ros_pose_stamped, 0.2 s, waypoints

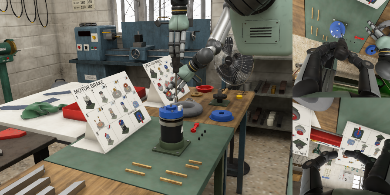R 505 -258 202, 76 -3 -65, -21 93 -29, 15, tips 0 -17 129, 23 103 129, 0 15 131, -23 102 130. L 369 -36 398, 2 2 -100, 24 -97 -2, 19, tips 0 19 145, 23 -18 146, 0 -18 146, -23 -78 145. Base. Camera -50 987 543, 47 -84 -28, -88 -48 -5
right_pose: {position: {x: 0.5049, y: -0.2579, z: 0.2019}, orientation: {x: -0.160, y: 0.895, z: -0.091, w: 0.407}}
right_gripper: {position: 0.0146}
right_thumb: {thumb_x: 0.0000, thumb_y: -0.0170, thumb_z: 0.1288}
right_index: {index_x: 0.0230, index_y: 0.1026, index_z: 0.1290}
right_middle: {middle_x: 0.0000, middle_y: 0.0154, middle_z: 0.1307}
right_ring: {ring_x: -0.0230, ring_y: 0.1020, ring_z: 0.1296}
left_pose: {position: {x: 0.3689, y: -0.0357, z: 0.3976}, orientation: {x: -0.993, y: -0.120, z: -0.010, w: 0.009}}
left_gripper: {position: 0.0187}
left_thumb: {thumb_x: 0.0000, thumb_y: 0.0185, thumb_z: 0.1451}
left_index: {index_x: 0.0230, index_y: -0.0179, index_z: 0.1464}
left_middle: {middle_x: 0.0000, middle_y: -0.0178, middle_z: 0.1463}
left_ring: {ring_x: -0.0230, ring_y: -0.0776, ring_z: 0.1453}
base: {forward: 0.0000, left: 0.0000, turn_left: 0.000}

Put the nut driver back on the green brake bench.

right_pose: {position: {x: 0.5022, y: -0.2576, z: 0.2026}, orientation: {x: -0.160, y: 0.894, z: -0.092, w: 0.407}}
right_gripper: {position: 0.0144}
right_thumb: {thumb_x: 0.0000, thumb_y: -0.0172, thumb_z: 0.1289}
right_index: {index_x: 0.0230, index_y: 0.1027, index_z: 0.1289}
right_middle: {middle_x: 0.0000, middle_y: 0.0155, middle_z: 0.1306}
right_ring: {ring_x: -0.0230, ring_y: 0.1026, ring_z: 0.1294}
left_pose: {position: {x: 0.3822, y: -0.0203, z: 0.4122}, orientation: {x: -0.983, y: -0.180, z: -0.018, w: 0.008}}
left_gripper: {position: 0.0041}
left_thumb: {thumb_x: 0.0000, thumb_y: -0.0093, thumb_z: 0.1311}
left_index: {index_x: 0.0230, index_y: 0.0037, index_z: 0.1374}
left_middle: {middle_x: 0.0000, middle_y: 0.0014, middle_z: 0.1381}
left_ring: {ring_x: -0.0230, ring_y: -0.0775, ring_z: 0.1454}
base: {forward: -0.0001, left: 0.0000, turn_left: 0.000}
